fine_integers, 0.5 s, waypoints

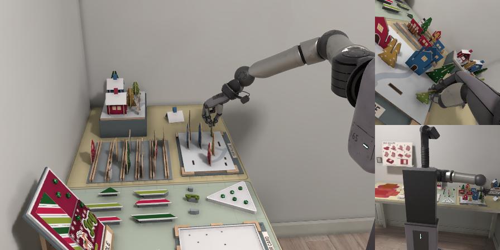R 332 -549 58, 6 1 -100, 99 -11 5, 0, tips 13 33 104, 22 43 106, 6 45 105, -8 36 47. Base. Camera 550 622 614, -10 -90 -43, -99 11 1
33153,-54903,5843,23186,20702,718,0,1341,3349,10437,2161,4284,10582,620,4478,10525,-835,3595,4682,0,0,0

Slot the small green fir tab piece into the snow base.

33050,-54945,6176,23198,20726,682,0,1601,4760,9882,1847,3486,10282,507,3805,10179,-837,3598,4674,17,-7,-1
